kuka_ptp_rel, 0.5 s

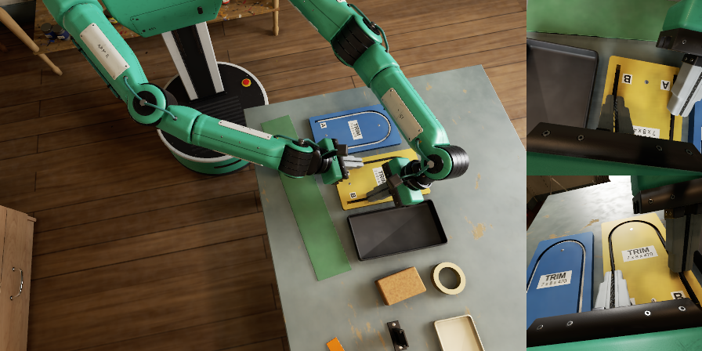R joints 73 -18 -81 38 -71 38 -50, 678 360 847, 10 84 -53, 99 -12 0, 3. L joints 72 28 -43 33 -101 100 -96, 777 363 847, -6 -50 -86, -99 11 0, 3. Torso joints 547. Camera 939 53 1685, -34 6 -94, 29 96 -4

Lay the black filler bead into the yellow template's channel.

R: PTP_REL {A1 0.13, A2 0.16, A3 -0.19, A4 0.46, A5 -0.12, A6 -0.06, A7 0.56}
R: GRIP(14.2)
L: PTP_REL {A1 0.28, A2 -0.12, A3 -0.04, A4 -0.45, A5 0.01, A6 0.15, A7 -0.18}
L: GRIP(14.4)
